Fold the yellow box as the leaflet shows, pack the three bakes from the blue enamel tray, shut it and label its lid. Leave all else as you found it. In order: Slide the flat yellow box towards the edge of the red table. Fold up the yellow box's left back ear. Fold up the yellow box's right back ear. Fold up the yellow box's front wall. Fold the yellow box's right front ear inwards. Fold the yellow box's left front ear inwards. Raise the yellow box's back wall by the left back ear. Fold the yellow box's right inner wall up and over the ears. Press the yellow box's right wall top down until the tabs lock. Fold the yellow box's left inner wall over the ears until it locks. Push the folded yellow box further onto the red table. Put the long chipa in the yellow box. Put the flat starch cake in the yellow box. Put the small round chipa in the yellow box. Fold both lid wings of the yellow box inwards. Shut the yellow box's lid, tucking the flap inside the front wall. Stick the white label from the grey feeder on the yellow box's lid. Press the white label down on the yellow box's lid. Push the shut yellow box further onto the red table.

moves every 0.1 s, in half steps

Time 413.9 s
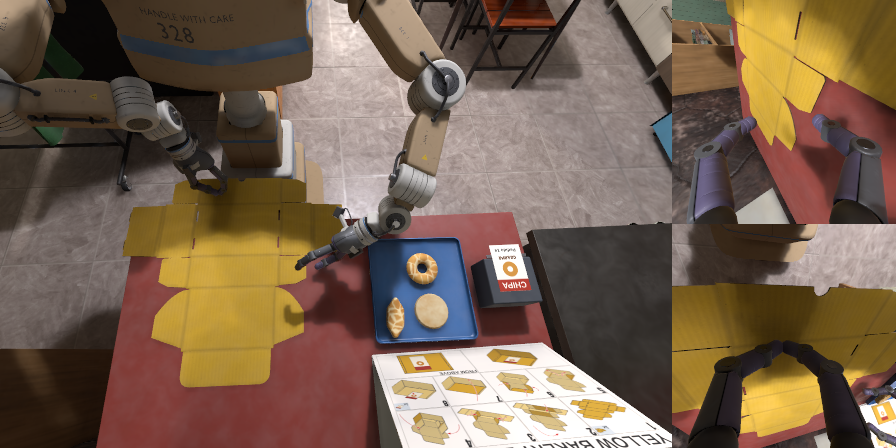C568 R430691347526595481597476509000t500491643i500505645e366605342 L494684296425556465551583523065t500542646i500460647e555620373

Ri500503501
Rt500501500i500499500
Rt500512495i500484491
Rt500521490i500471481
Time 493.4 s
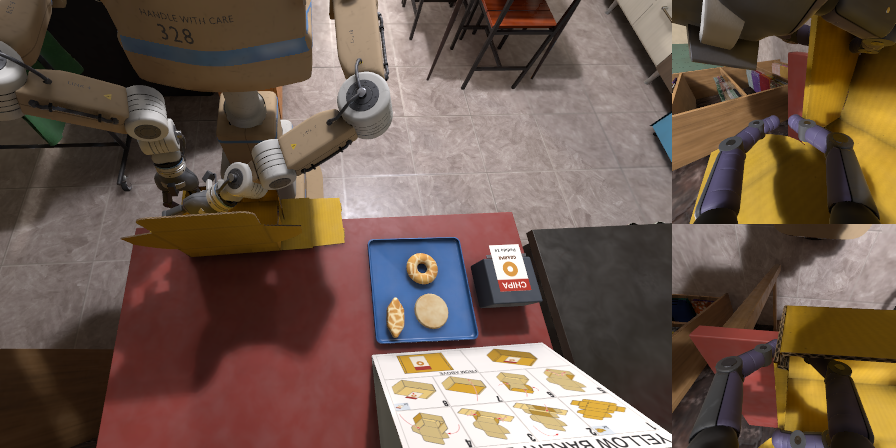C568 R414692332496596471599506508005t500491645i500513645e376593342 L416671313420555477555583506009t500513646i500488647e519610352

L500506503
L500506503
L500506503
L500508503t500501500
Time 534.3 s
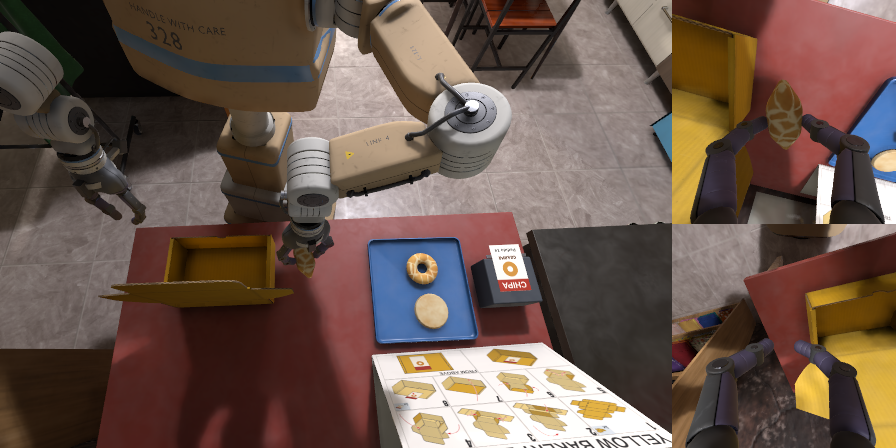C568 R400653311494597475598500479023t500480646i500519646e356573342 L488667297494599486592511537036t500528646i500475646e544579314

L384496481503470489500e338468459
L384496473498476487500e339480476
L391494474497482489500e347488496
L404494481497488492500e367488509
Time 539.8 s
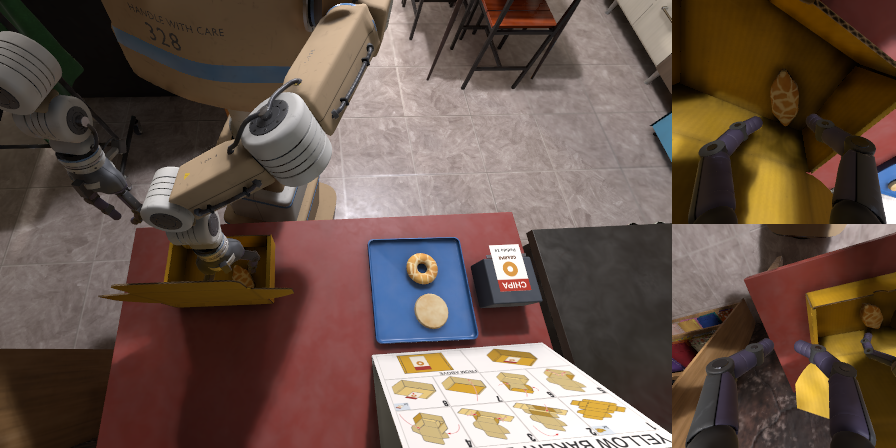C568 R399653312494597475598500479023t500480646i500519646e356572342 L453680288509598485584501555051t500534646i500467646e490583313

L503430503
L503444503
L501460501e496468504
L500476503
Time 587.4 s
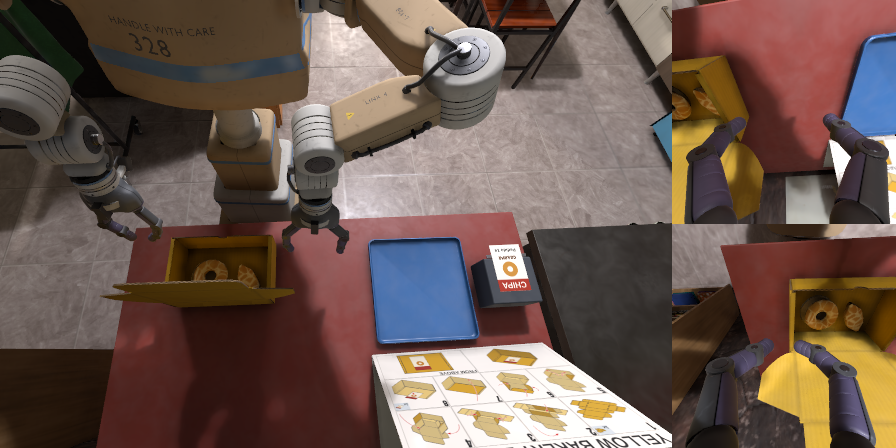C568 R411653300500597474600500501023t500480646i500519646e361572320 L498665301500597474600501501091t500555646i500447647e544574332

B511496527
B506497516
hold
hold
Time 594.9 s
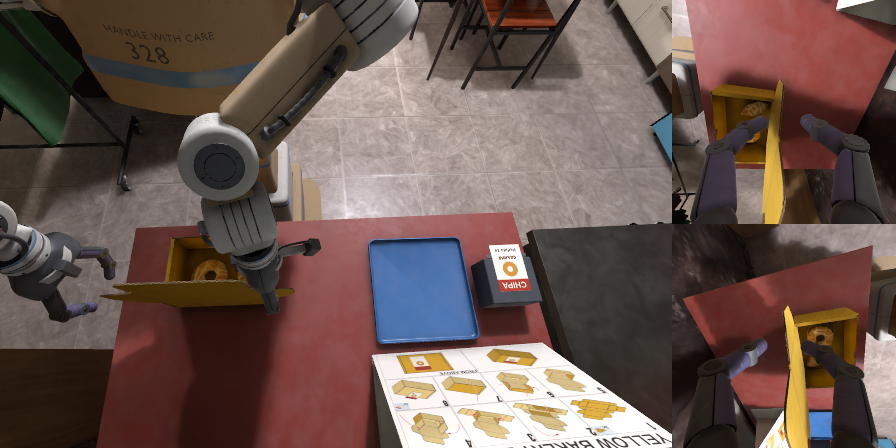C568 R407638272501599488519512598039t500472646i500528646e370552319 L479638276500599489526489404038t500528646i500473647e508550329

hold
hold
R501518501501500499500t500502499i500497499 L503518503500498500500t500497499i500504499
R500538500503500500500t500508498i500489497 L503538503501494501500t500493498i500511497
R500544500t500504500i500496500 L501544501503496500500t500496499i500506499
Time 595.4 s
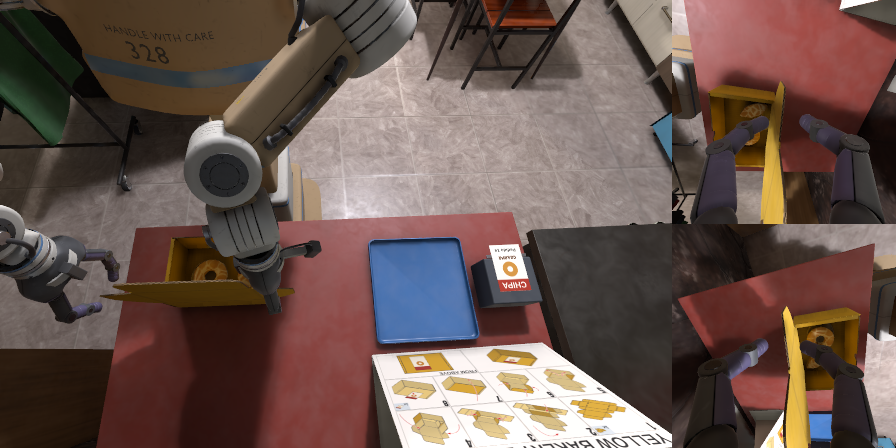C568 R407641272501599489519511598037t500473646i500526646e371555318 L479641276500599489527489404036t500527646i500474646e508553328

R501536501503500500500t500503501i500497501 L500538503503498500500t500490498i500515496
R500534503t500502501i500499502 L499534504t500498501i500500501e494536486
R499530504t500504499i500494499 L501528504501500501500t500498502i500501502e500538486
R499518504500502500500t500513495i500481493 L501518504t500502501i500497502
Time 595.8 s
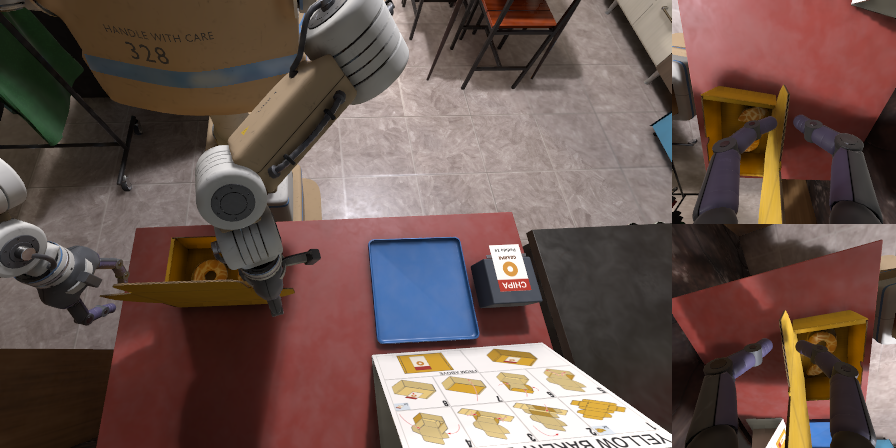C568 R407650271501600491519509598025t500479646i500520646e372560316 L479650276500600491529492405020t500520645i500483645e508560326

Rt500504500i500496500 L500506506500498500500t500495499i500508498
R501498504500502500500t500501502i500499502 L500498506500496500500t500495500i500503500
R500498506500502500500t500498503i500503504 L500498506500496500500t500494498i500508497
R500498506500504500500t500502501 L500498503t500498501i500500502
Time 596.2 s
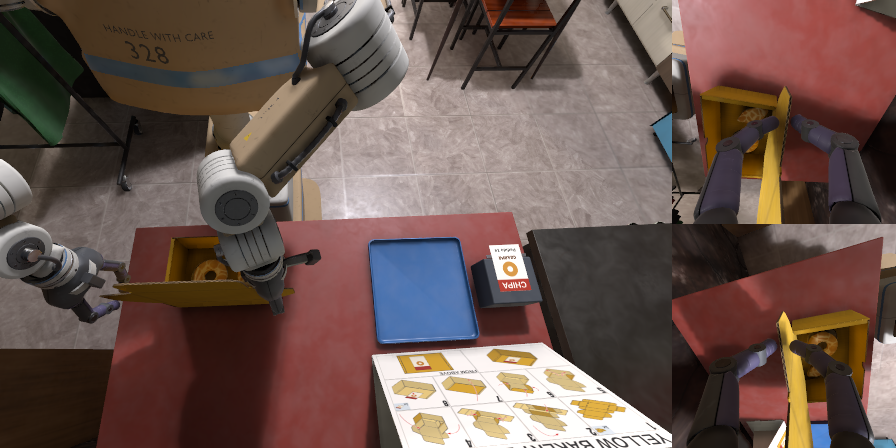C568 R407651272501600491520509598014t500483646i500514646e372560316 L479651276500600492530492405012t500515645i500487645e508561325

Rt500506498i500492497 L500498503500498500500t500497499i500504499
R500498503500504500500t500514495i500480491 L500498503500496500500t500491497i500513495
Rt500504500i500496500 Lt500497501i500503501
R499498504500502500500t500497501i500504502 L501498504500498500500t500499502
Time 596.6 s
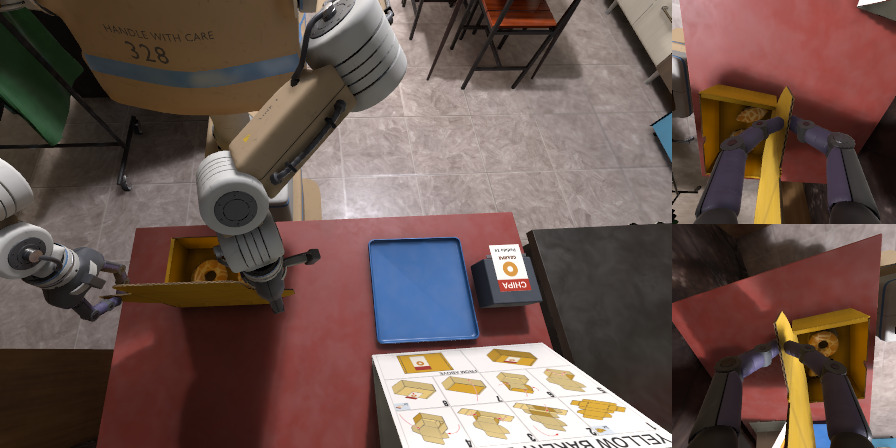C568 R408651271500600491523508597000t500490644i500507644e372561316 L479651276500600492532492406001t500510644i500493644e508561325

R500498506500506500500t500506497i500491496 L500498506499494501500t500498499i500504498
R500498511503528497500t500516492i500477487 L499498513500472503500t500485492i500522488
R502498518504552496500t500523488i500468480 L496498518504448504500t500476486i500533478
R503498523503564494500 L495496523504436504500t500477488i500531481
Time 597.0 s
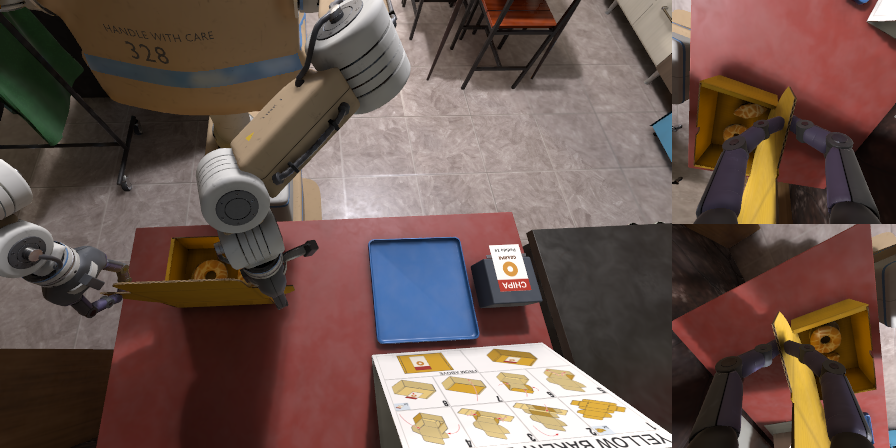C568 R408651273500600493542506591000t500491644i500506644e371562316 L479651277500600493551494414000t500509644i500495644e509562325

R506498525500566494500 L492496526501434504500
R509496528500566494500 L490498527500434506500
R510498527501564496500e501508499 L487498524500434506500
R513498524501564496500 L486498523501434504500
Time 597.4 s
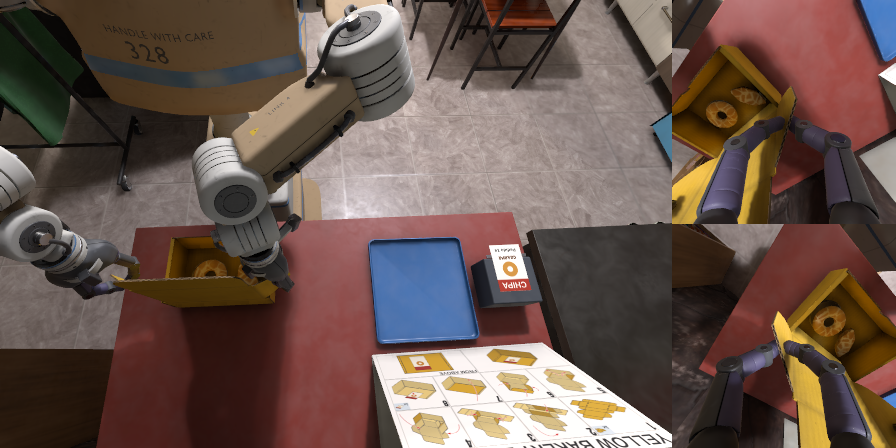C568 R409651278500600493579504561000t500492644i500505644e368564315 L477651282500600493585497448000t500509645i500495645e512564324

R516498521501566496500e510504499 L483498523501436504500e489500500
R516498521501568496500e511502500 L479498519499434504500e487498499
R517498520500566494500e514504500 L479498516499434504500e484500499
R520500517500566494500e517502500 L480500514500434506500e484502499
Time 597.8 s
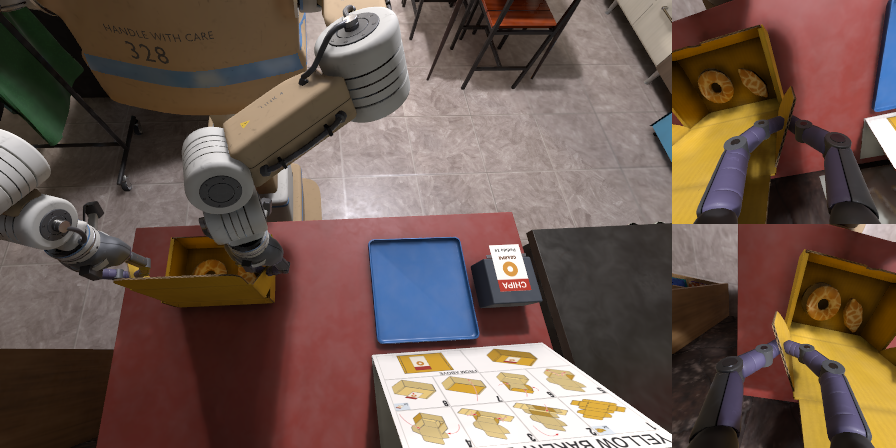C568 R413652282500600493598501517000t500492644i500506644e370564315 L473652285500600493600499493000t500508644i500495645e511564324

R518500513500564494500e517504500 L479498513500434506500
R520500511500562494500e511516497 L480500511500436506500
R517504514496556493500 L482504513494444506500
R509512525482536490500 L487510524482464507500
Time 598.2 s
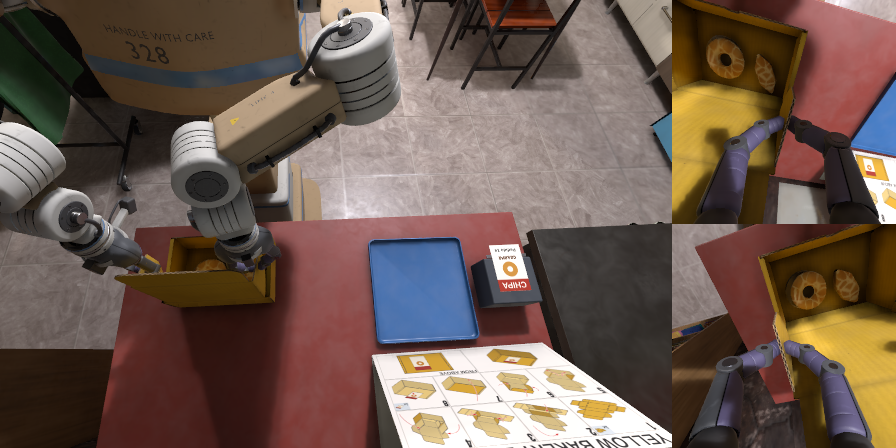C568 R417652284501600492596497473000t500492644i500506644e371566315 L469652287500600492593503537000t500508644i500495645e509566324

R500520540469514489500 L496520538469486509500
R496526544462500488500 L499526544460502509500
R495532542460492489500 L500532542459508507500
R493538541460486489500 L502538541460512506500
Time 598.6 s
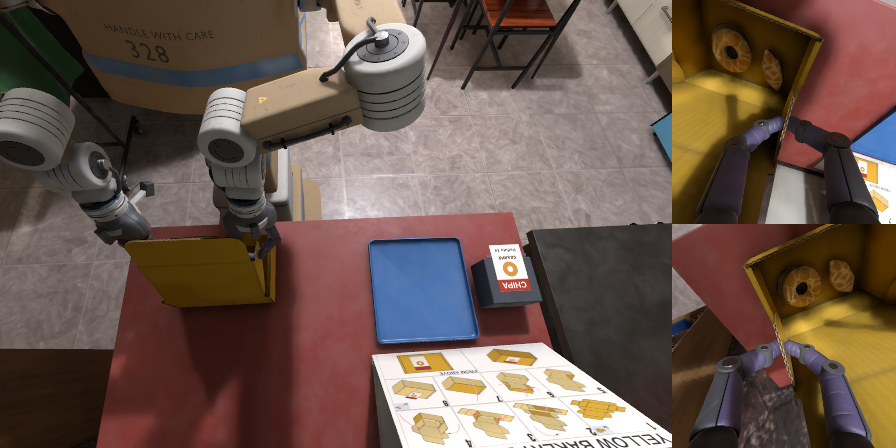C568 R417657292508594467594482472000t500492644i500506644e363570314 L468657295495594466591519537000t500508644i500494645e519570324

R492542537465482488500 L502542538463516509500
R493548535467478485500 L503548537466522512500
R493548533470476485500 L503548534469524512500
R495548528474476486500e439574510 L504548530473524510500
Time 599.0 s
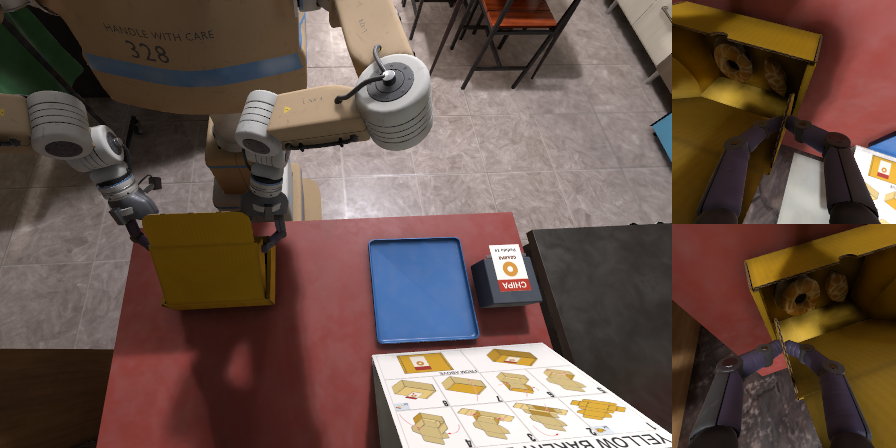C568 R416666298524582448594468492000t500492644i500506644e358581313 L467666301482582446593532518000t500507644i500494645e525581324

R493542521479480490500 L504542521477520509500t500480488i500531479
R496530516484486493500 L504532516483514506500
R496518510490492496500 L506520511490508504500
R497508506494494497500 L504508507496504501500
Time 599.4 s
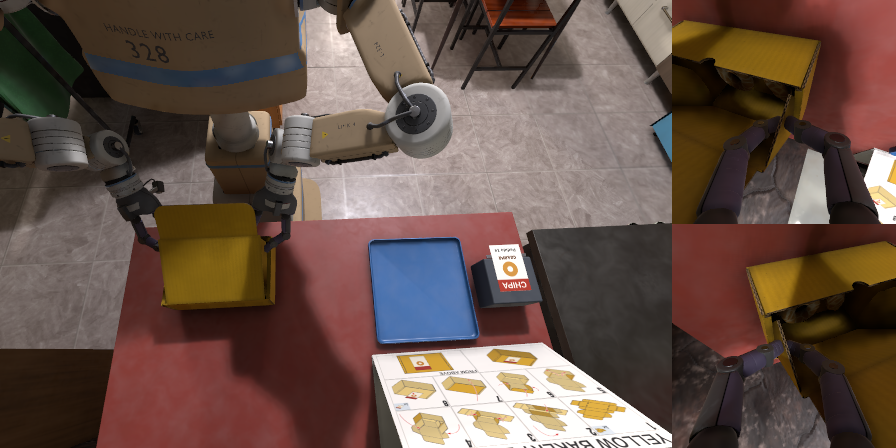C568 R415673300533573440593463506000t500493644i500506645e346593316 L468672303473573437592538504000t500507644i500493645e537594330

hold
R497498503
R500498503 L501500504
Lt500481490
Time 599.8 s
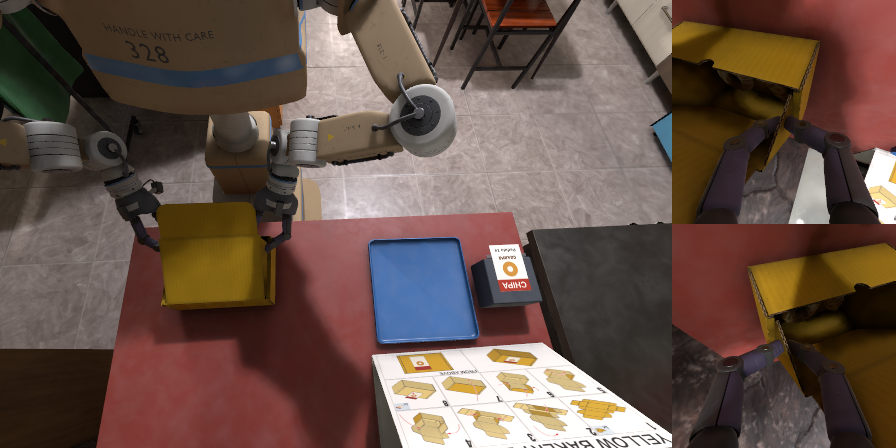C568 R415673300535572440592462508000t500493643i500507645e343593317 L468673303473572437592538503000t500507644i500493645e538594330

hold
Rt500516491i500472482 Lt500486493i500526485
Rt500511495i500479488 Lt500495498i500509496
Rt500507497i500486493 Lt500501500i500499500
Rt500503499i500495498 Lt500502500i500499500
Rt500499500i500501500
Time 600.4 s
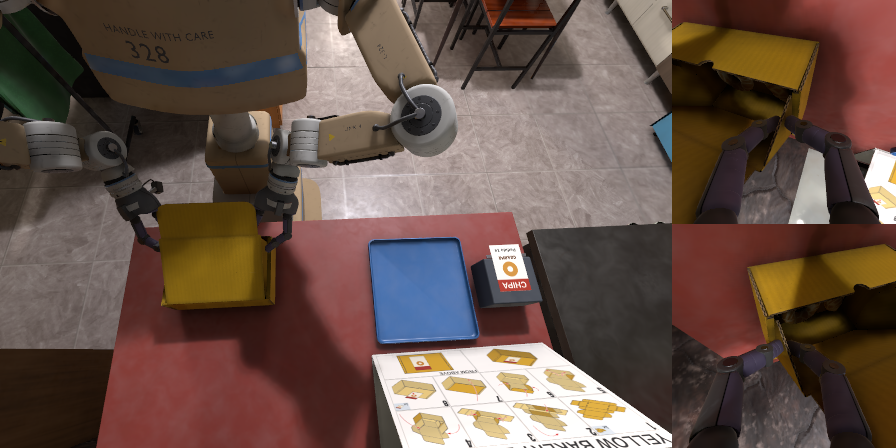C568 R415673300535572440592462508000t500492644i500507645e343593317 L468673304472573437592538503001t500509644i500491646e539594331

hold
Lt500501499i500498499
Rt500498500i500501500 Lt500502499
hold
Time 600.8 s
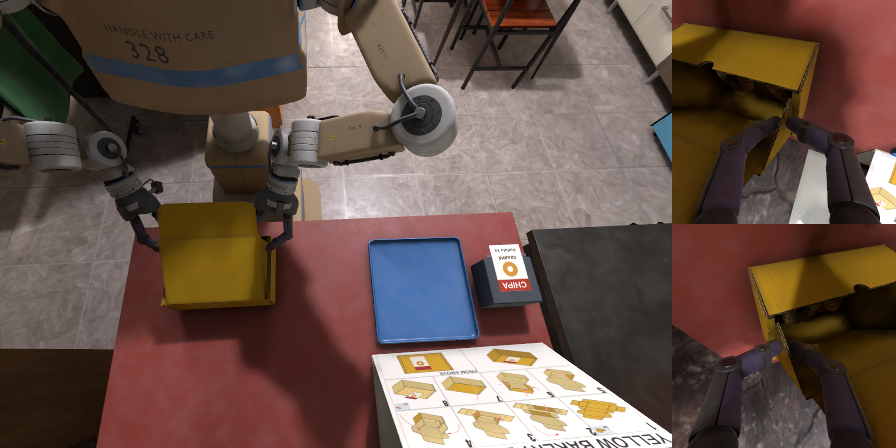C568 R415673300535572441592462508002t500491644i500509646e343593317 L468673304472573437592538503003t500510644i500490646e539594331

Rt500499499i500501499 Lt500501500
R501496504t500498499i500503499 L499496504t500503501i500496501
R500492511501500501500t500498499i500503500 L497490511501502499500t500505502i500495501
R500486520t500494500i500506501 L499484518t500507502i500493501
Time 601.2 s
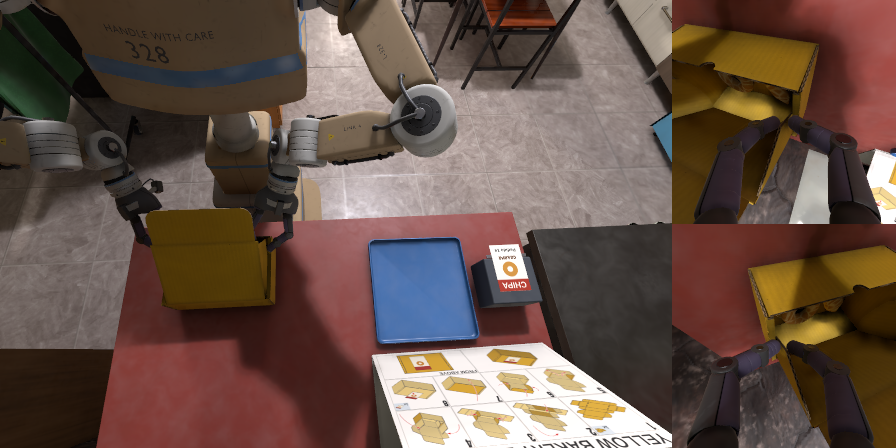C568 R415673301535573441592462508007t500487643i500511645e344593317 L468672304472573438593538503010t500514644i500487646e538594330

R499482524503498503500t500494501i500506501 L500482523501502499500
R499480521t500493502i500508501 L499482524503502497500t500506501i500494501
R499482521501498504500 L499482521503502497500
R494482520504500501500t500495502i500506501 L504482518504500501500t500504500i500496500
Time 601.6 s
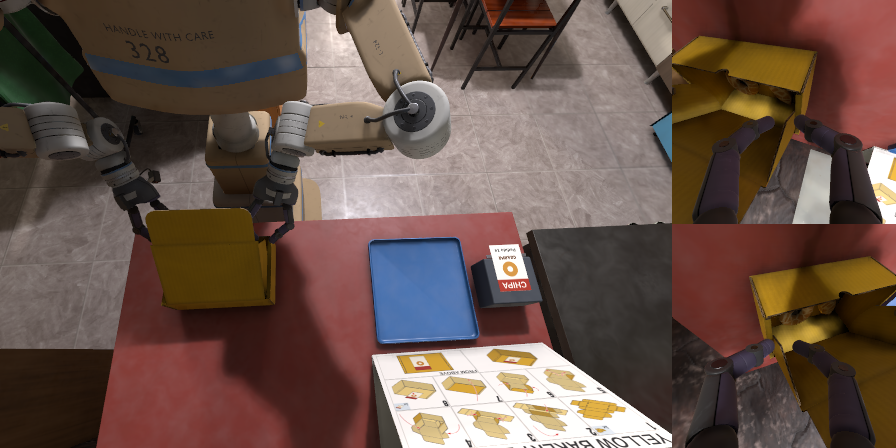C568 R415669306535574443593463509022t500480645i500519646e349590315 L468669309472574439593537502024t500521646i500480647e534591328

R475486512518512493500 L530488518511494514500t500502500e579494539
R453490505534524483500 L557488514520486528500e649512594
R445490502544530476500t500497500i500503500 L571482508523482539500t500502500i500498500e666518633
R443490498552534470500i500503500 L569472504527478549500
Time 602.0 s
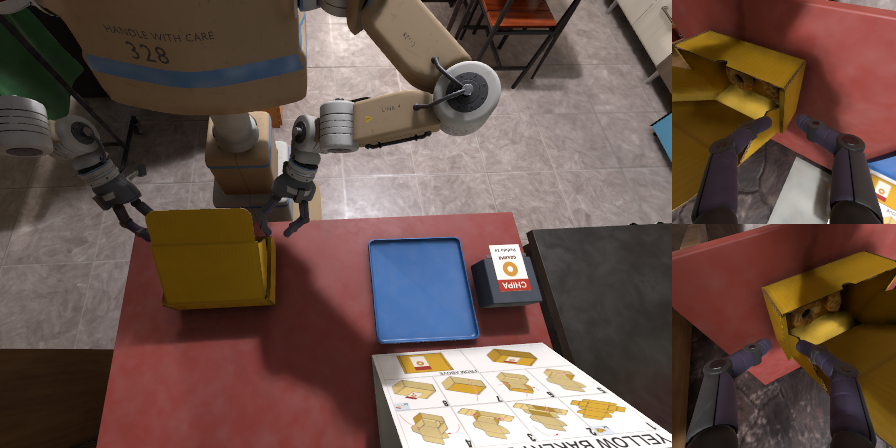C568 R407667307535582454588454487029t500477646i500522647e333587321 L478667312464576447585551516028t500523646i500478646e558592344

R449492492561540464500t500496500i500504500 L561460501530474558500t500502500i500497500
R472496480563544461500 L540446497533470563500i500498500
R497500472563544461500t500497500i500504500 L517436491536468566500t500502500i500497500
R512504467563542461500t500498500 L501436490536470563500
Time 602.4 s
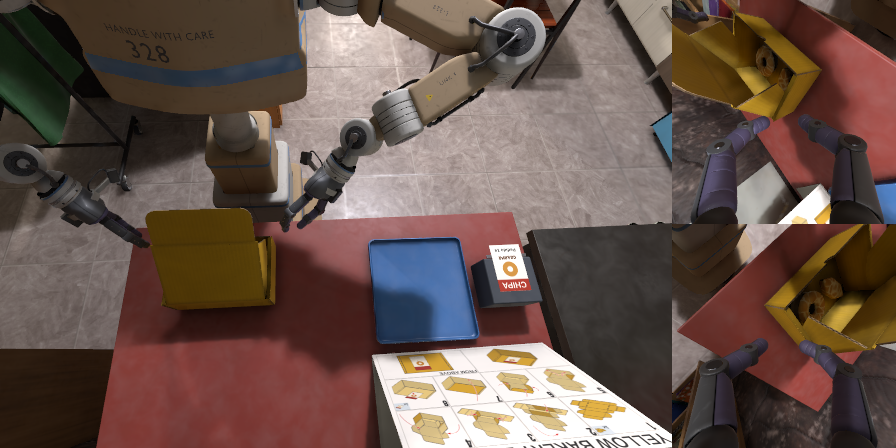C568 R401667305545586476567449446036t500473646i500526647e318586331 L486658312446570453556572542032t500525646i500476646e573589366

R518508467563542461500t500497500i500504500 L491436492536472561500t500503500i500498500
R521508467563544461500 L479440496530476552500
R521508470563544461500t500496500i500503500e516536493 L465448502523482542500t500502500i500498500
R521508470563544461500e520540491 L445458507516488530500
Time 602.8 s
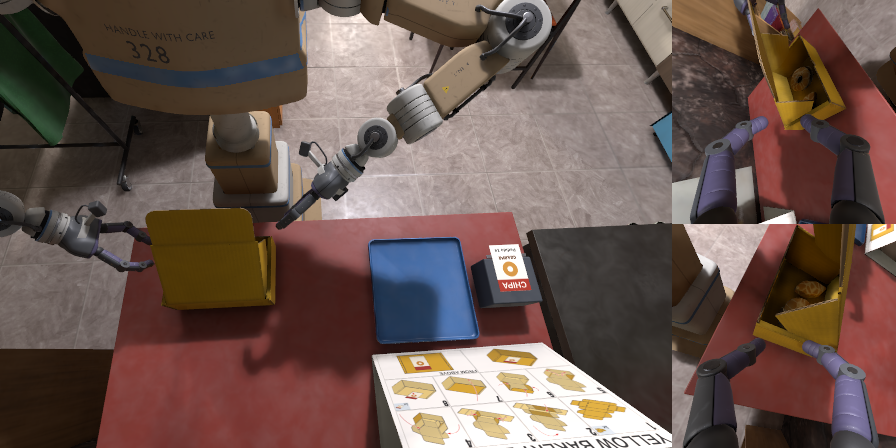C568 R406669297567574499527475407044t500470646i500530647e320593331 L481644310428553456512572568038t500528646i500473647e576588371

R518510473559542466500t500498500i500502500 L431466510509492517500t500502500i500497500
R511506483539528477500 L424472512504494510500i500498500e471502438
L419472513504496507500t500503500i500497500
L422474513504498507500
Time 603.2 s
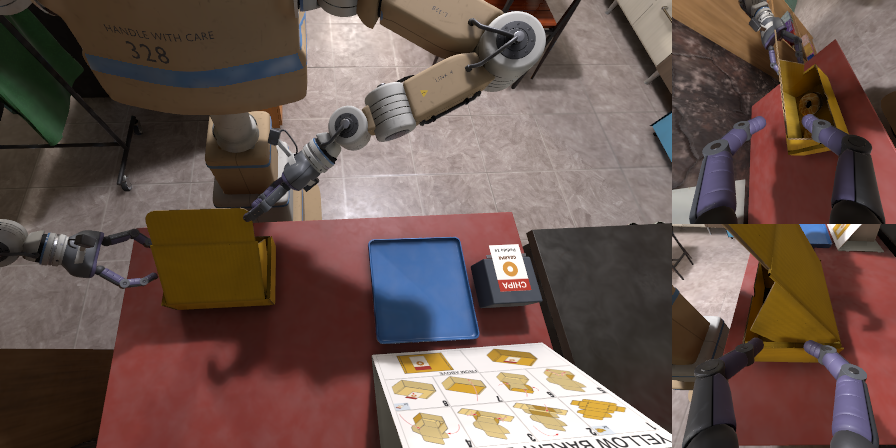C568 R409670293579562505505501400047t500468646i500532647e322599330 L466638312425549456502569573043t500530646i500471647e570588360

L422472513503498508500t500502500i500498500
L429476512503496506500
L438480512503496506500i500499500
L453484510
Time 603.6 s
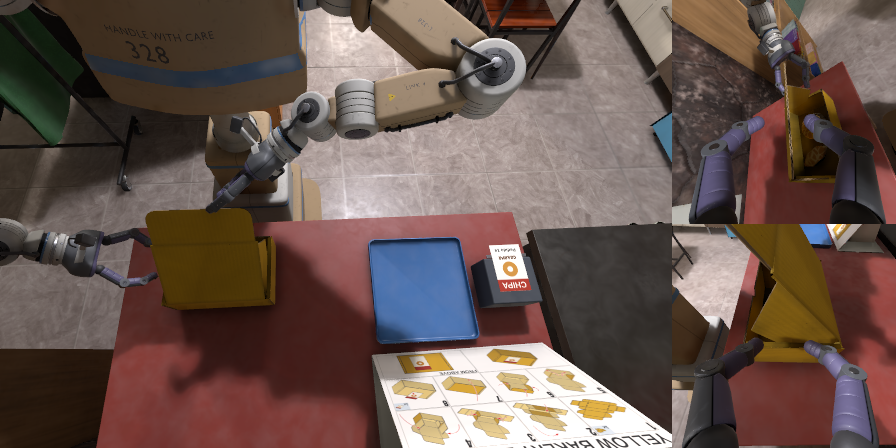C568 R409670293579562504506500400047t500468646i500532647e322599330 L450634314424547455497567575046t500532646i500469647e560589346

R500498503 L470488507500500503500
hold
L497496503
hold
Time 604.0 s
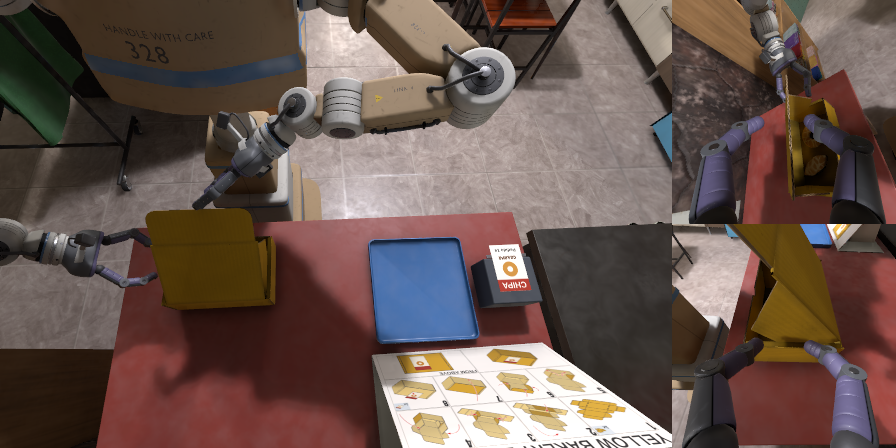C568 R409670293579562504506500400047t500468646i500532647e322599330 L446632314423546455496566575046t500532646i500469647e557589343

hold
hold
hold
R501498501
R503498500
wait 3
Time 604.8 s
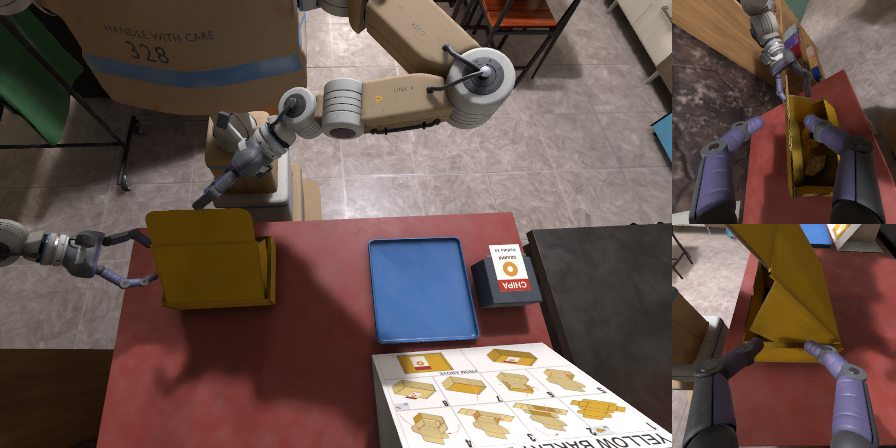C568 R409671293579562504506500400047t500468646i500532647e323599330 L446632314423546455496566575046t500532646i500469647e557589343

R513508504500498500500 L493506501500498500500t500498500i500503500
R524518504 L484514502t500493499i500511498
R520522503500498500500 L479518496497498500500t500498500i500504500
R507516501 L474516492t500490498i500514497
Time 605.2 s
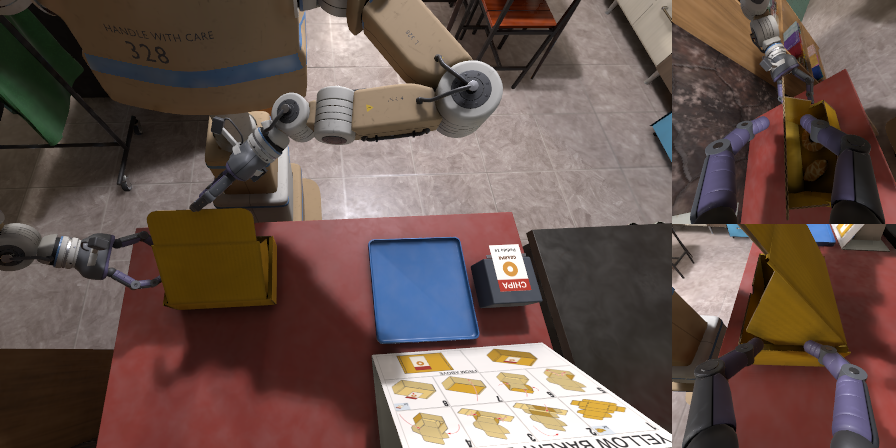C568 R412675293579562506507500400047t500468646i500532647e326602329 L443636313424545454495567574036t500528645i500475646e554593341

R500514503 L469518486t500497501i500501501
R500510503 L465520482t500495499i500508498e463512475
R500508503 L463520480t500499501i500498501e460512475
L466518480t500495499i500508498
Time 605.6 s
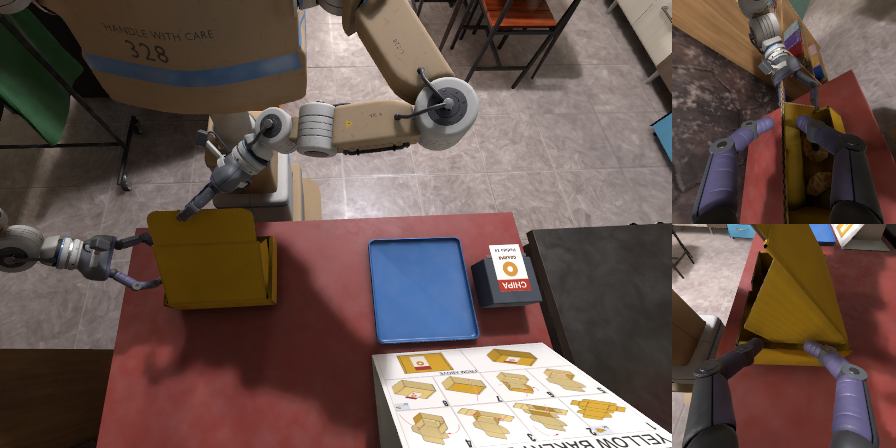C568 R412675293579561506507500400047t500467646i500531646e326603328 L435640309424545454495567574025t500522645i500480645e547597336

L480512489t500502501i500498501
L494502497t500496499i500507499
L501498501t500502501i500495502
Rt500501500 Li500497501
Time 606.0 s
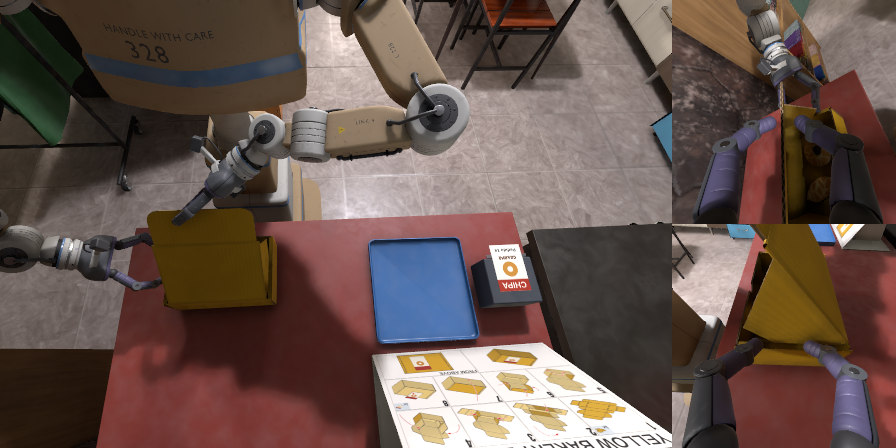C568 R412675293579561506507500400047t500467646i500531646e326603328 L433641308424545454495567574022t500521645i500482646e544598334

Lt500498500i500503500
Lt500496500i500503500
Ri500502501
Lt500496499i500506498
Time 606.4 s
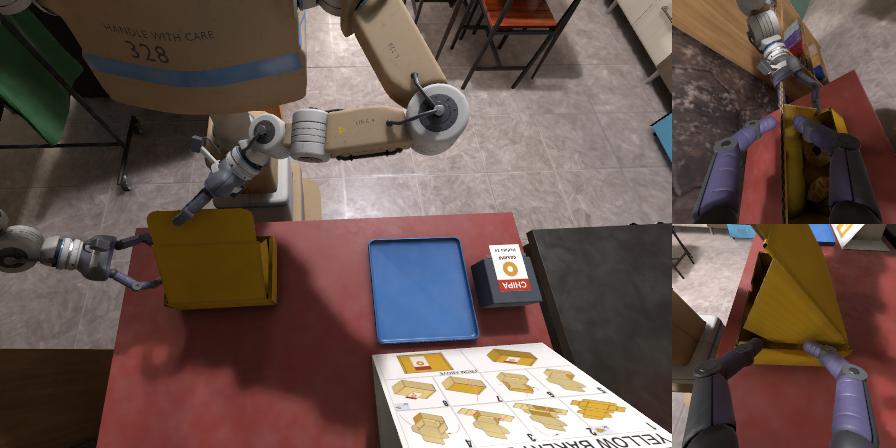C568 R412675293579561506507500400047t500467646i500531646e326603328 L433641308424545454495567574017t500518646i500484646e544598334

Lt500489496i500516494
Lt500498499i500503499
Lt500492497i500510496
Rt500502500 Lt500488495i500517491
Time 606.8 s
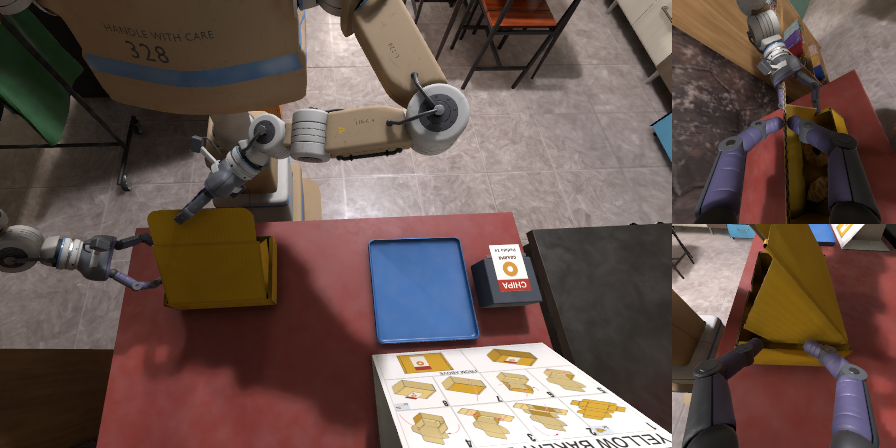C568 R412675293579561506507500400047t500467646i500531646e326603328 L433641308424545454495567574001t500510643i500493643e544598334

Lt500484493i500521489
Lt500485492i500523487
Lt500484491i500524485
Lt500483491i500526485
Ri500503501
hold
Lt500482491
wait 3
R500510503 L500498503494500500500
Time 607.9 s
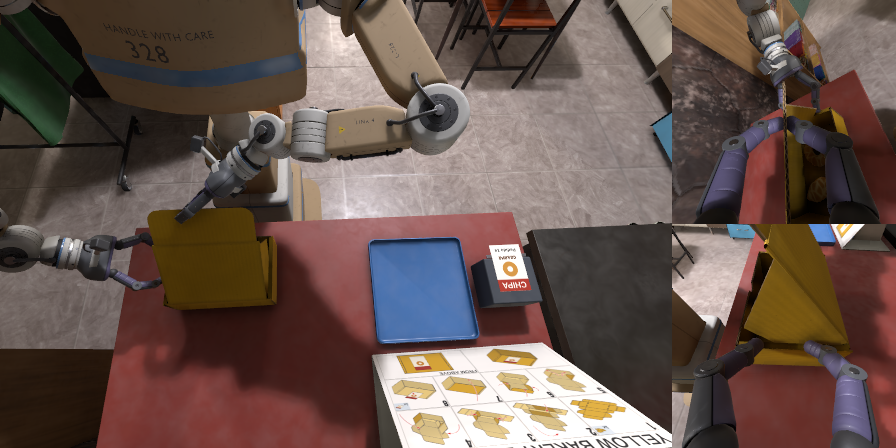C568 R412675293579561506507500400047t500468646i500531646e326603328 L434641308424545454495567574000t500508643i500495643e544598334

L499500504486500500500t500484491i500524485
R501514504 L500502506479500499500
R501516504t500502500 L499504507470500499500t500485492i500523486
R499518504i500503501 L497504509460500497500
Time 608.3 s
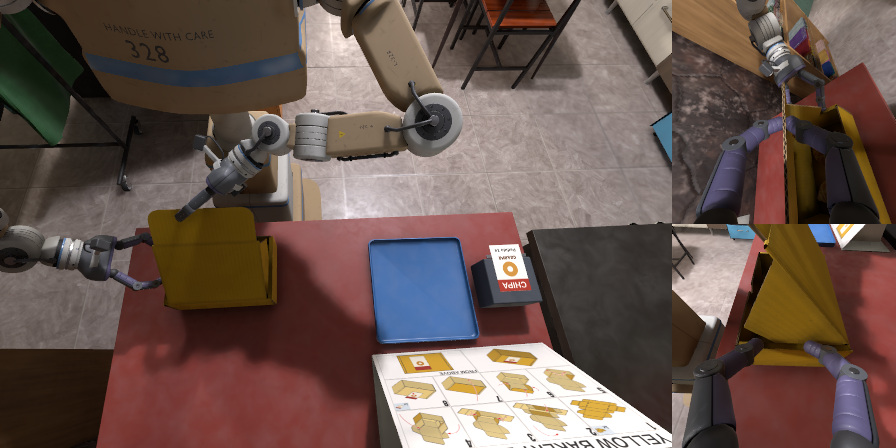C568 R413676293580560506507500400047t500467646i500531646e327603328 L433642309424539448496577563000t500508643i500495643e544607338

L500506508455500498500i500522487
L500508508452500498500t500486493e486590551
L500508508450498499500e482580550
L500510506449498498500
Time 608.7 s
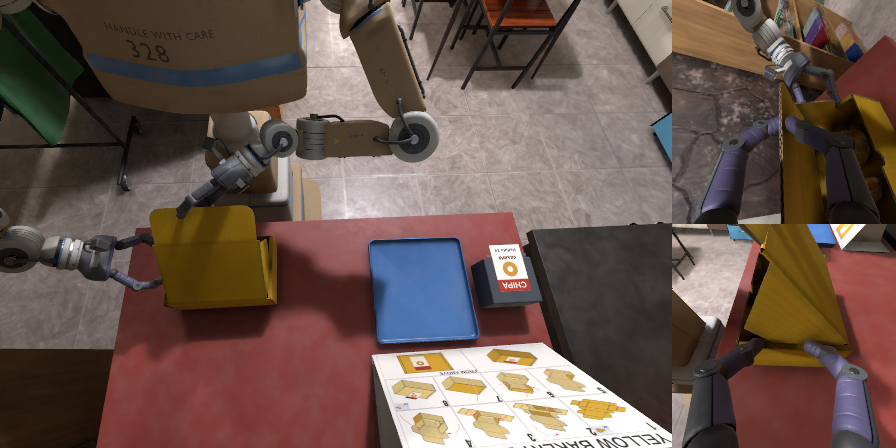C568 R413676293580560506507500400047t500468646i500531646e327603328 L433643310424522438498594535000t500508643i500494644e543624347

L500510506449498498500
L500512506450498499500
L500514503452498498500
Ri500504501 L500518497453498496500
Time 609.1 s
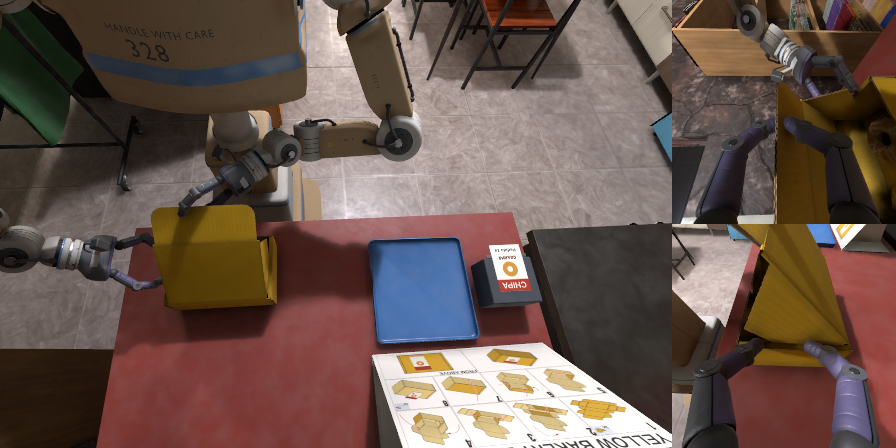C568 R413676293580560506507500400047t500468646i500532646e327603328 L433645311425501434500600502000t500507643i500492644e539634355

L500524492458498497500
Rt500502501 L501534484466500497500t500489495i500525485
L501542479473500499500e470516502
L501546473477498497500t500491496i500527484
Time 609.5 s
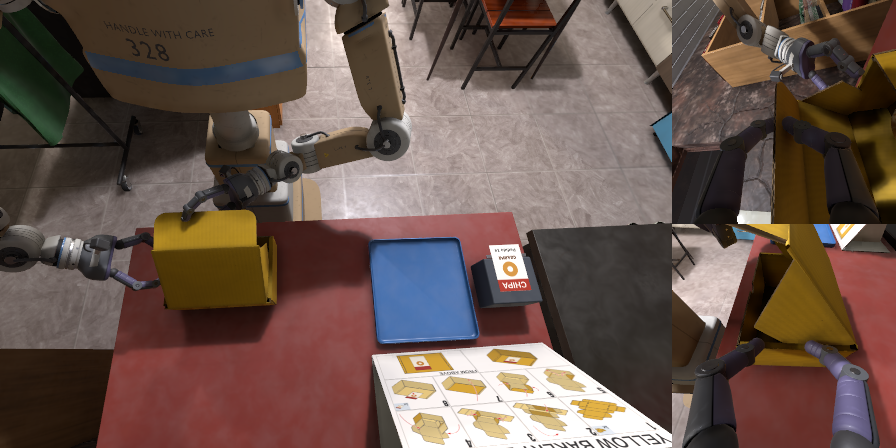C568 R413675293580560506507500400047t500469646i500533646e327603328 L433650310425486435501598478000t500505642i500491645e535638358

Ri500502501 L501542467480498497500
L503534472487500499500
L500522480496500499500t500492496i500519490
Rt500501500 L500514486503500500500t500497498i500506497
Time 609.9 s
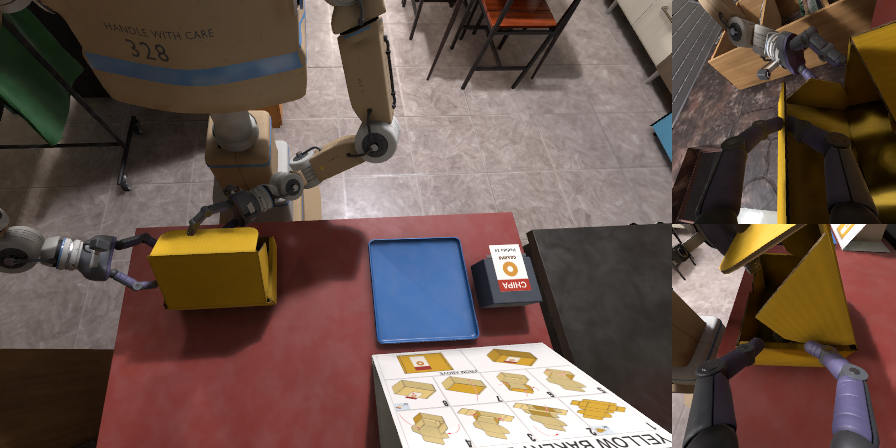C568 R413675293580560506507500400047t500468646i500532646e327603328 L434658304425479437501594466000t500507644i500493643e529641358

L500510492508500500500t500500499i500499500
Rt500501500 L499506493511500500500t500502499i500497500
Rt500501500 L500506494511500500500t500500499i500499500
Ri500502502 L500506494513500501500t500502500i500499500
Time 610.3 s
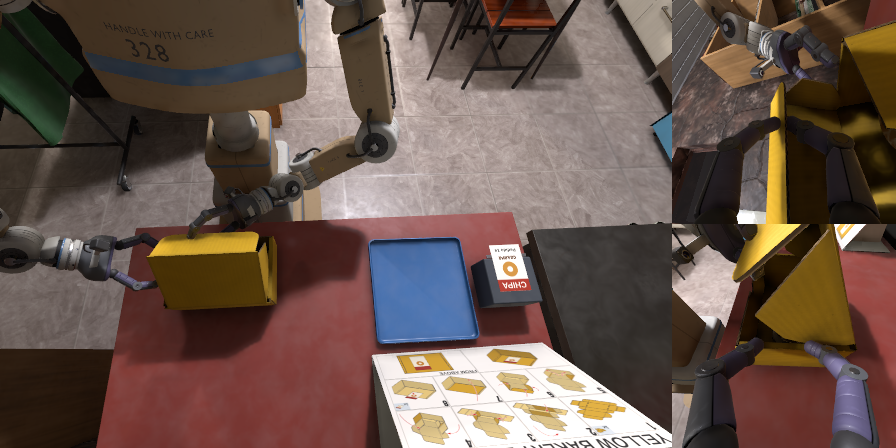C568 R413675293580560506507500400047t500468646i500532646e327603328 L434660303425482436501596472004t500509643i500488644e530641358

L500506494514500500500t500508501i500494500
Rt500501500 L501508496514500500500t500511502i500491501
L500508497514500500500t500511502i500489502
Ri500503501 L500508497516500501500t500509502i500489502
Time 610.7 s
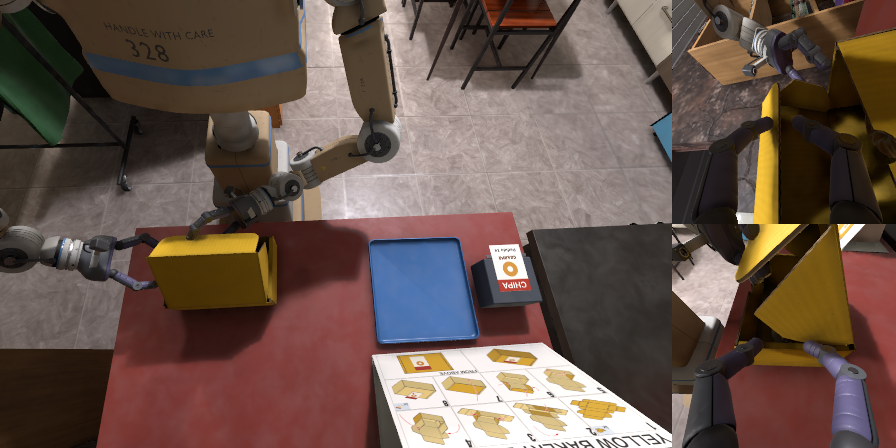C568 R413675293580560505507500400047t500467646i500531647e327603328 L434661302425487435501598480020t500517644i500480645e531640358

Ri500504501 L500506497516500501500t500509502i500488502
L500508500516500501500t500507501i500491501
L501508501516500501500t500507500i500493500
L500508503518500501500
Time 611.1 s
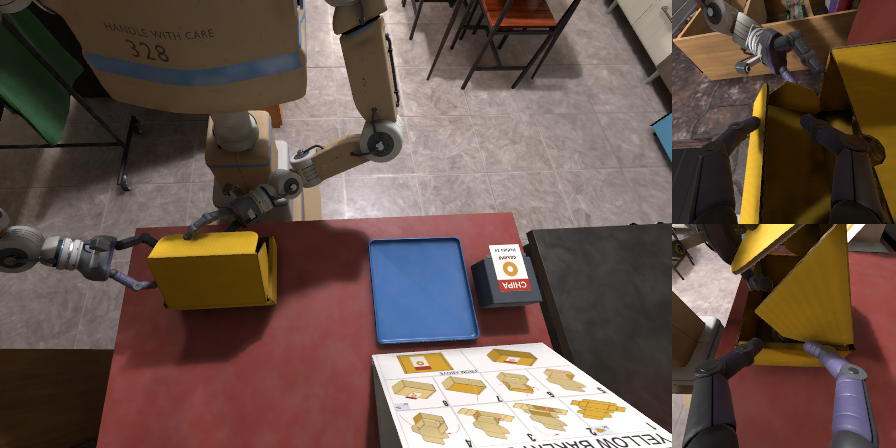C568 R413675293580560506507500400047t500467646i500531647e327603328 L434664302426495433500600492048t500528646i500463647e532640358

Ri500504501 L500504503524500501500t500504500i500499500e511488489
L501504507534500503500t500499500i500499500
L501502510542500503500t500492499i500512499
Ri500504501 L499498510547502504500t500484496i500526495
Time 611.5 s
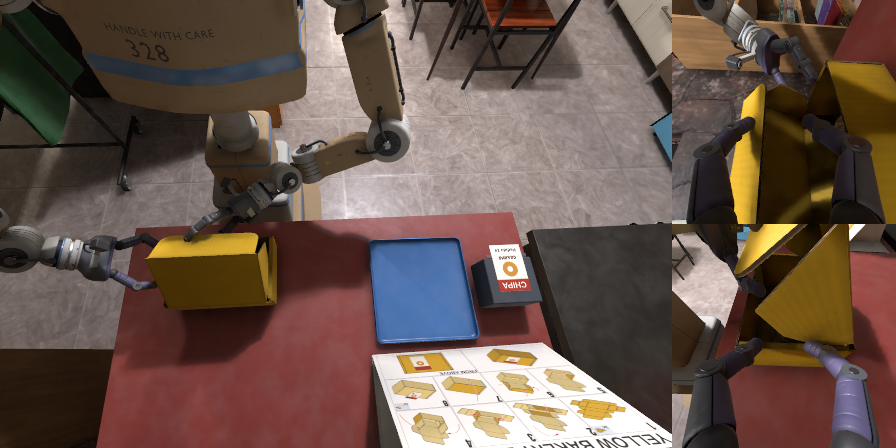C568 R413676293580560506507500400047t500467646i500531647e327603328 L434665304426506433499599510055t500530646i500458647e536637357

L500494508548502502500t500484495i500529494
L500490508547500501500t500495498i500515497e524464473
L501490507544500501500t500514503i500496502e521460470
Ri500504501 L501490507540500503500i500489504e517462472
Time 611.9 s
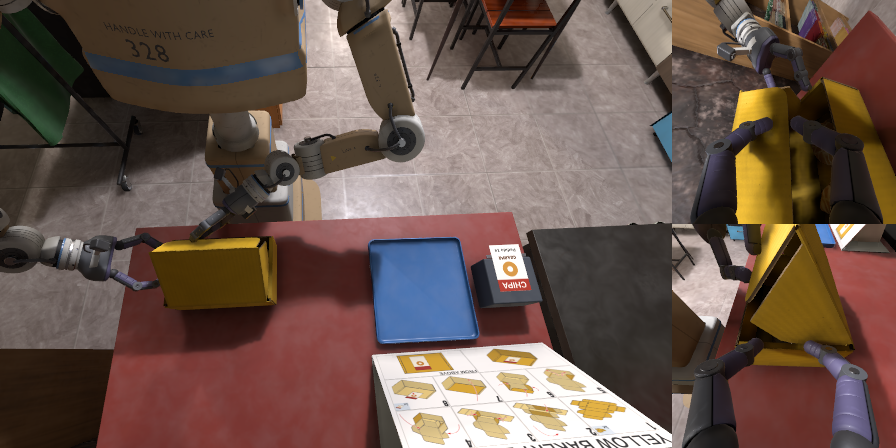C568 R413676293580560506507500400047t500468646i500532646e327603328 L433664306425527440497589545023t500519643i500479643e540631352

L500490506534500503500t500511503i500488504
L499492504527500501500i500491503
L500494503518502501500
hold
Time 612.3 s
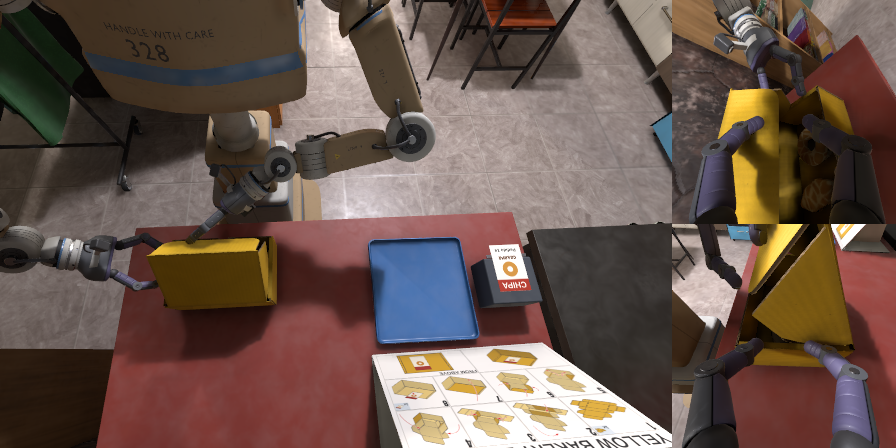C568 R413676293580560506507500400047t500468646i500532646e327603328 L434663307424537446495579561045t500530646i500468647e543625348

L501498499503500500500
Li500499500
hold
Li500501500
Ri500505502 Li500501500
Lt500497500i500505499
L501498499503500500500t500494499i500510498
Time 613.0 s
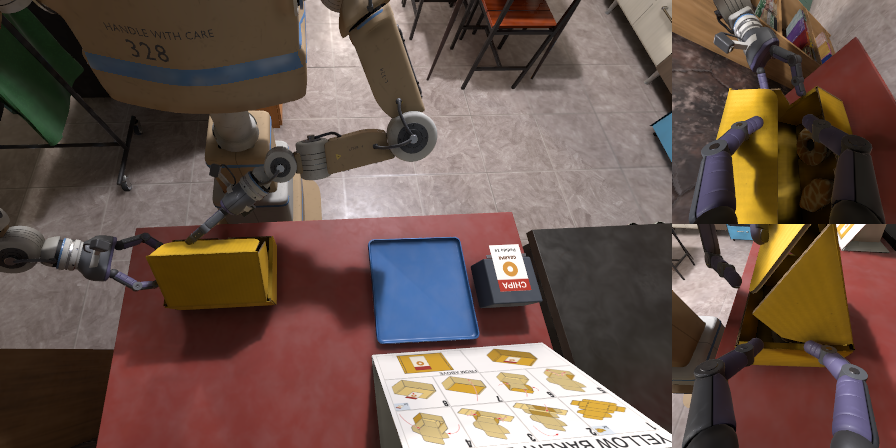C568 R413676293580560506507500400047t500468646i500532646e327603328 L434663307424538446495579561045t500529646i500468647e543625348

L503494497506500500500t500488497i500520495
Rt500502500 L503494497508500500500t500482494i500528490
L501492496508500500500t500483495i500526491
L501492496507500501500t500486495i500520492
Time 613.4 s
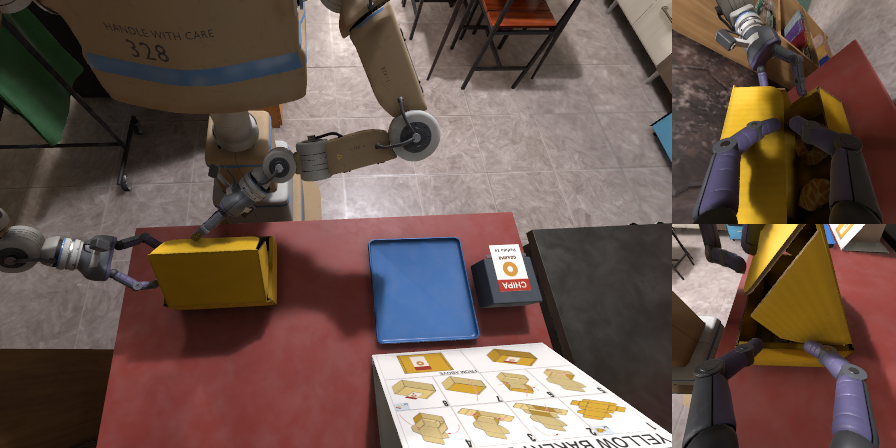C568 R413676293580560506507500400047t500468646i500532647e327603328 L434662306424540448496576565002t500512641i500493640e543623347

L503492497506500500500t500493499i500508499
L503492497506500500500t500499502i500499503
L503490494506500500500t500507505i500488508
L503490494506500500500t500505503i500492505
